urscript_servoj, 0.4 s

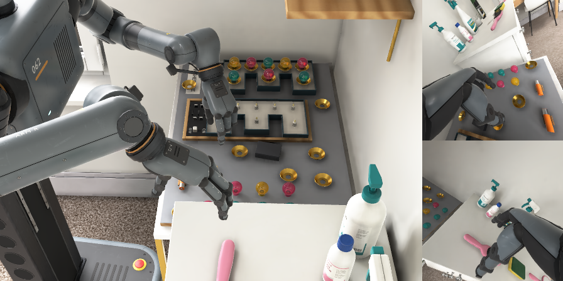R joints 72 111 -58 131 -92 61 -135, 450 -241 1162, -1 -1 -100, 100 1 -1, 96, tips 17 -13 122, 29 106 123, 6 107 125, -18 107 121. L joints -3 43 -20 133 48 -71 -12, 433 154 929, 0 0 -100, -59 81 0, 41, tips 17 -7 124, 27 -85 125, 6 -44 75, -13 -40 67. Torso joints 727. Camera 586 -766 1850, -13 68 -72, 99 15 -3
servoj([1.2492, 1.9359, -1.0169, 2.2806, -1.6089, 1.0723, -2.3496]) # right
rq_move(0) # right
set_thumb([0.017, -0.013, 0.122]) # right
set_index([0.029, 0.106, 0.123]) # right
set_middle([0.006, 0.107, 0.125]) # right
set_ring([-0.018, 0.107, 0.121]) # right
servoj([-0.0510, 0.7474, -0.3481, 2.3299, 0.8433, -1.2465, -0.2098]) # left
rq_move(147) # left
set_thumb([0.017, -0.007, 0.124]) # left
set_index([0.027, -0.085, 0.125]) # left
set_middle([0.006, -0.044, 0.075]) # left
set_ring([-0.013, -0.040, 0.067]) # left
set_torso([0.727])

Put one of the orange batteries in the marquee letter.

set_index([0.029, 0.106, 0.124]) # right
servoj([-0.0696, 0.7200, -0.5566, 2.3025, 0.8122, -1.1773, -0.4168]) # left
rq_move(146) # left
set_thumb([0.017, -0.006, 0.123]) # left
set_index([0.027, -0.086, 0.125]) # left
